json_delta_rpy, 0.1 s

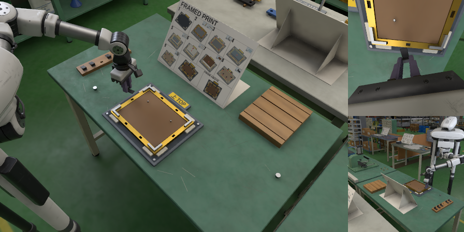R 678 -134 75, 0 0 -100, -98 19 0, 17. Base. Camera -31 -544 931, 58 17 -80, 29 -96 1

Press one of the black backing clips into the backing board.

{"arm": {"position": {"x": -5.3, "y": -5.9, "z": -4.9}, "rotation": {"roll": -0.2, "pitch": 0.0, "yaw": -4.0}, "grip": 0.00}}
